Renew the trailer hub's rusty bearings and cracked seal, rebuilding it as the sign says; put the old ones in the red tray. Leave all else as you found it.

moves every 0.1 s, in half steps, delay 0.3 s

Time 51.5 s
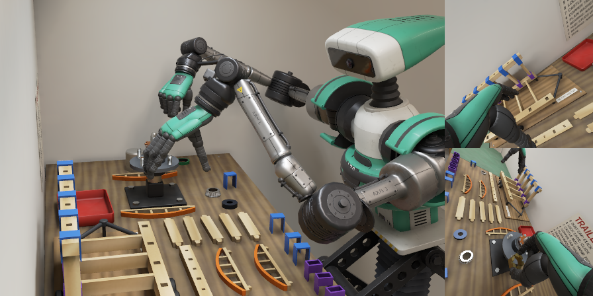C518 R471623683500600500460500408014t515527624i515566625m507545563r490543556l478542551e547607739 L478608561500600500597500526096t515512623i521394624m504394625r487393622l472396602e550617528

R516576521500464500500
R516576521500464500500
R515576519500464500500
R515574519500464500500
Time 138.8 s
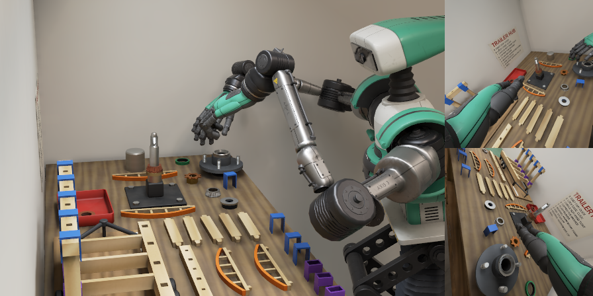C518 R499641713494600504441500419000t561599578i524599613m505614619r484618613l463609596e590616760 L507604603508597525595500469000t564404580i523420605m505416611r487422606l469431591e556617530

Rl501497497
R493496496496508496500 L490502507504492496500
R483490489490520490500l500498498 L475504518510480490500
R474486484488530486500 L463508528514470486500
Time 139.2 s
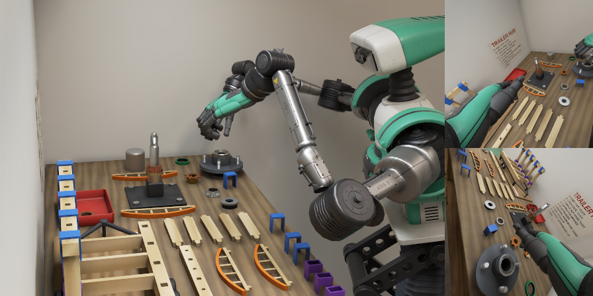C518 R499641713494600504441500419000t565596579i523580605m505584611r487580607l467571594e590616760 L507604603508597525595500469000t564404580i523420605m505416611r487422606l469431591e556617530

R470486482487534485500 L457510531515466487500
R470486482487534485500e469496487 L457510534515464487500
R473484482486534486500 L458510532517464485500
R473482482486534486500 L458508532515466484500
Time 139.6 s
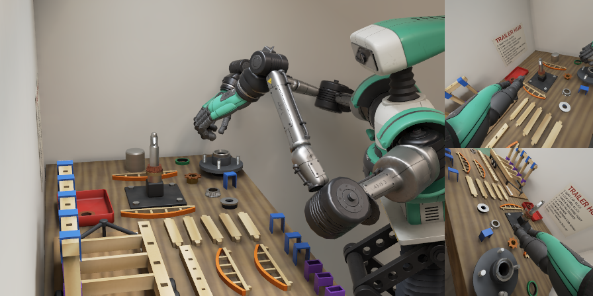C518 R497640711500600499432499426000t564595580i523580605m505584611r487579606l468569591e586617759 L503604606510595531598496480000t564404580i523420605m505416611r487422606l469431591e553617533

R473486482486534486500 L458510532515466484500
R471486484486534486500 L460510534515466487500
R473486485487534485500 L460512534515466487500
R473484482487534485500 L460510531515466487500
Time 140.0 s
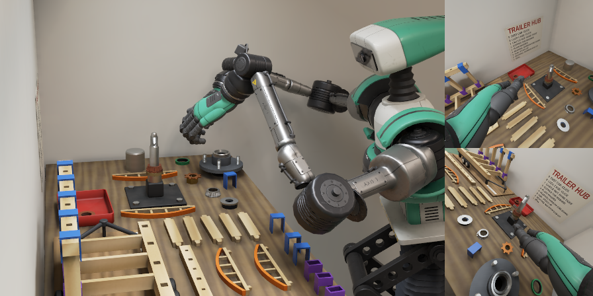C518 R491637707509599489417501444000t564595580i523580605m505584611r487579606l468569591e580617756 L494606613511589544599486503000t564404580i523420605m505416611r487422606l469431591e548617539

R473484482486534486500 L460510531515466484500
R473486482486534486500 L461510532515466484500
R474486484486534486500 L460510534517466485500
R474486484487534485500 L460510534515466487500
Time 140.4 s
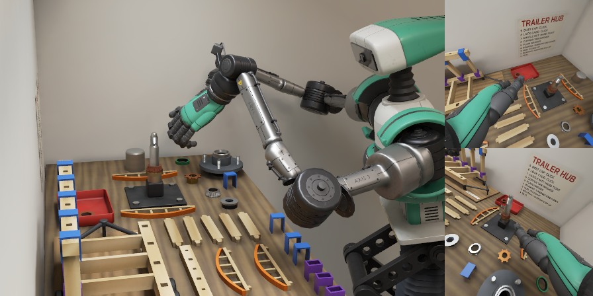C518 R486634704516596477406507465000t564595580i523580605m505584611r487579606l468568591e574617753 L485608620508583555594475524000t564404580i523420605m505416611r487422606l469431591e544617546

R474486484487534485500 L460510534514466486500
R474486481486532486500 L461508532515466484500
R474486484486532486500 L461510532517466485500
R474486484487534485500 L463510533517466485500
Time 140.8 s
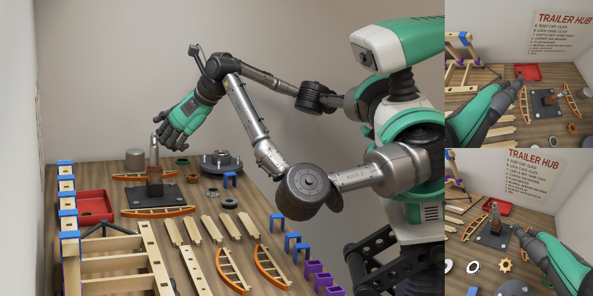C518 R481631700518591463402514487000t564595580i523580605m505584611r487579606l468568591e570616749 L477610627503576565583461541000t564404580i523420605m505416611r487422606l469431591e540617554

R476484482487534485500 L461510535514464486500
R476486482487534485500 L461510535514464486500
R476486482486534486500 L461510535515466487500
R474486484486534486500e481486482 L463510533517466485500e493484543
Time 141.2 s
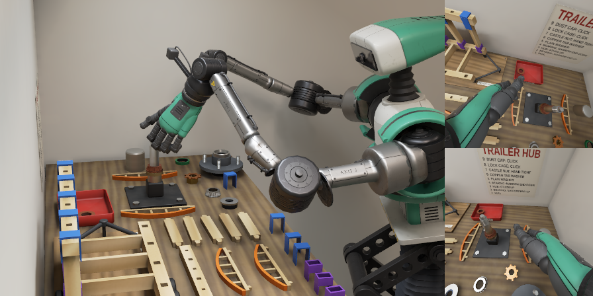C518 R475628696517585451403524508000t564595580i523580605m505584611r487579606l468568591e565615745 L469612634495568573567448554000t564404580i523420605m505416611r487422606l469431591e537617563

R476486482486534486500 L463510533517466485500e492472537
R476486482487534485500 L464508532515466484500e495468537
R476486482487534485500 L465508531514466486500e495474543
R476486482487532485500 L475506523512474490500
